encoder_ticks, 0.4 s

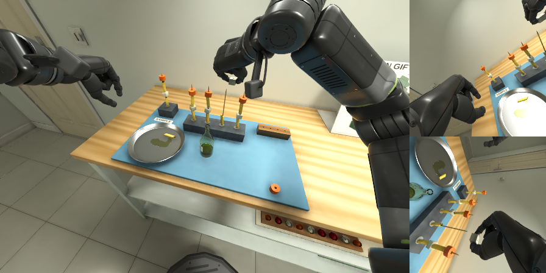R joints 109 39 -62 109 63 -88 -8, 560 -153 245, 57 -41 -71, 56 83 -3, 8, tips 15 30 125, 15 61 126, 7 44 69, -10 41 62, -22 39 56. L joints 149 54 -114 119 77 -56 56, 521 173 224, 34 -6 -94, -90 27 -34, 10, tips 15 -29 125, 15 -64 126, 6 -44 74, -10 -40 66, -22 -39 59. Torso joints 182. Base. Head -8 35. Camera 163 -11 407, 71 -11 -70, -14 -99 2
3288,2493,1339,3283,2762,1042,1957,8,15,30,125,15,61,126,7,44,69,-10,41,62,-22,39,56,3749,2662,753,3400,2923,1412,2689,10,15,-29,125,15,-64,126,6,-44,74,-10,-40,66,-22,-39,59,182,0,0,2048,1958,2446

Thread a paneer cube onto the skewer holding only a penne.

3265,2478,1330,3264,2744,1081,1933,0,15,34,124,16,57,125,7,44,69,-10,41,62,-21,39,56,3749,2663,754,3401,2924,1411,2689,10,15,-29,124,15,-64,126,6,-44,74,-10,-40,65,-21,-39,59,182,0,0,2048,1958,2446
